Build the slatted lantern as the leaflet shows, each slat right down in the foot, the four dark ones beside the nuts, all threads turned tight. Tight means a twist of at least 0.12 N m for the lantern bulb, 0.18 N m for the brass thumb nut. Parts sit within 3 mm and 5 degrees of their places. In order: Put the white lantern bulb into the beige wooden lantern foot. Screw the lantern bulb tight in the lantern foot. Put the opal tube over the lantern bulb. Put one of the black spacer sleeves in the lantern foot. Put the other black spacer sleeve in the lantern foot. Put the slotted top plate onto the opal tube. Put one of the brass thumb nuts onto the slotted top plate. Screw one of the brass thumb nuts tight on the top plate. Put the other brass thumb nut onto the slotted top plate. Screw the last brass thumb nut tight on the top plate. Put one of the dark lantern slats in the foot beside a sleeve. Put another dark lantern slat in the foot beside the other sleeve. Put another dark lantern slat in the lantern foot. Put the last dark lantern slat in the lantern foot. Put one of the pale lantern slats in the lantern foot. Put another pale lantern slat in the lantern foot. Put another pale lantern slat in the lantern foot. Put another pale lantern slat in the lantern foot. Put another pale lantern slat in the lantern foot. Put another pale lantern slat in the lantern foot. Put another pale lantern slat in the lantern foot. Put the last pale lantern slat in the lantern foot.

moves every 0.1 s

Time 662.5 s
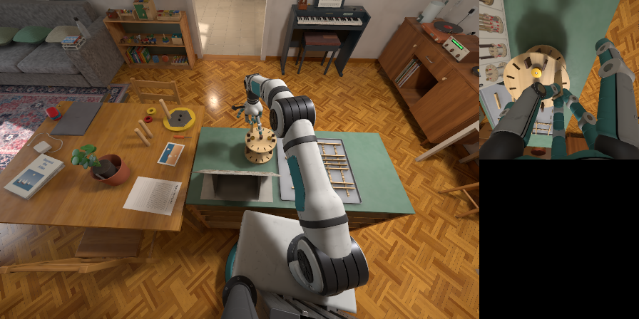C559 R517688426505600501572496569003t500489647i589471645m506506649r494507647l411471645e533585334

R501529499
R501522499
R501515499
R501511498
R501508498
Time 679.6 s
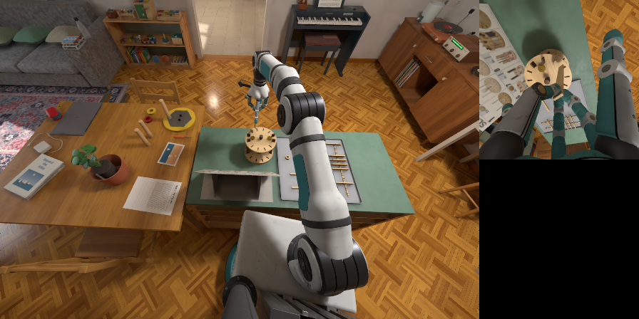C559 R522665430499600497598502522003t500490647i599468640m506506647r494507647l405469643e538580333

hold
hold
R502499499
R503500499
R504501499
R505502499
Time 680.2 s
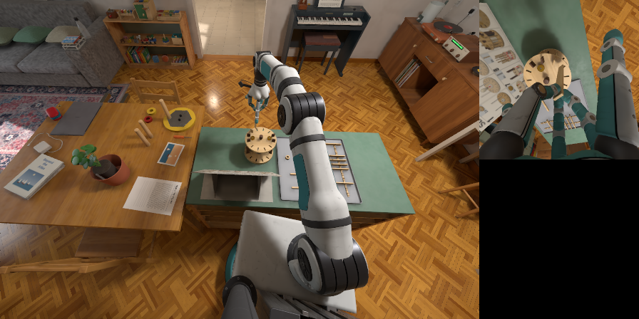C559 R523665430499600497598502522003t500490647i599468640m506506647r494507647l405469643e538580333

R505503499
R505503499
R505503499r502490495
R505503499
R504503499
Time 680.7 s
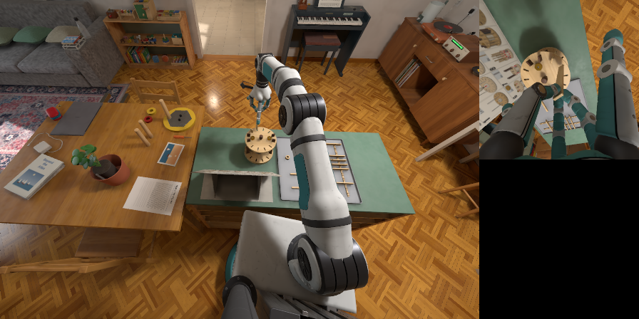C559 R525668430499600497598502522003t500490647i599468640m506506647r493507647l405469643e539581333

R503504498
R502504498
R501504499
R501504499m498486493
R501505499
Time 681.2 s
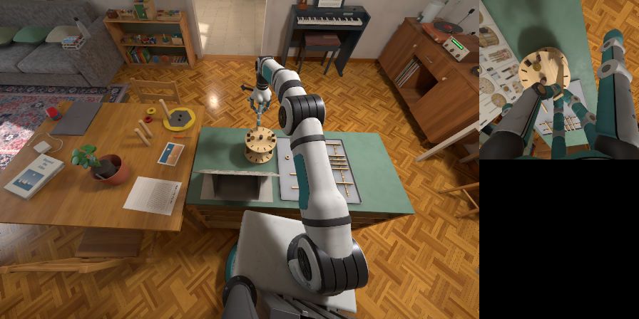C559 R525671430499600497598502522003t500490647i599468640m506506647r493507647l405469643e539583334

R501504498
R501504498
R501503498
R501502498
R501501498
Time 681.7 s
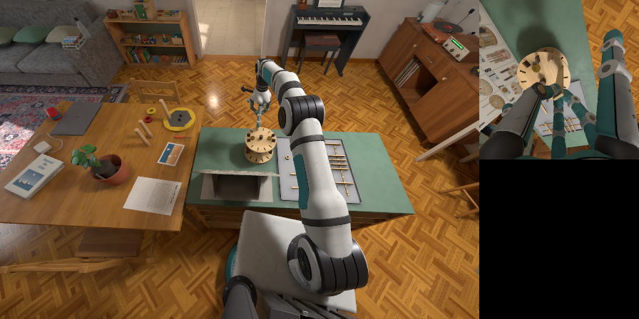C559 R525673430499600497598502522003t500490647i599468640m506506647r493507647l405469643e539584334

hold
hold
hold
R503508500499500502500
R505519501499500504500
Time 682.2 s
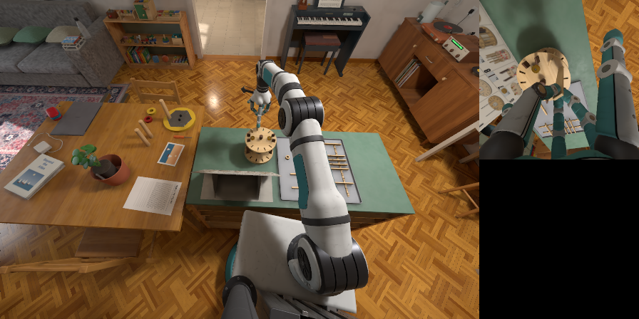C559 R526676431497600496597504522003t500490647i599468640m506506647r493507647l405469643e540585335

R505531500r501490495
R503536499500500501500
R501537498
R500535498
R500530498
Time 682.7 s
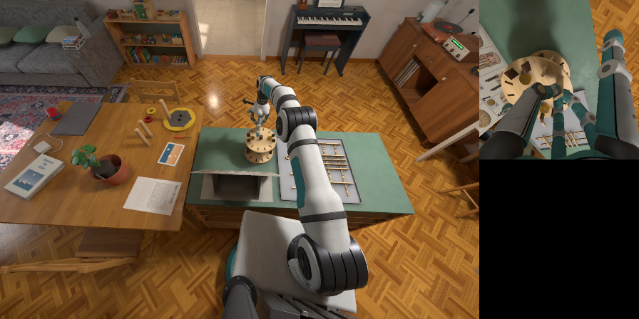C559 R526695431496600495597505522003t500490647i599468640m506506647r493507647l405469643e540596338

R501523498
R501515499
R501510499
R501508498
R501507498
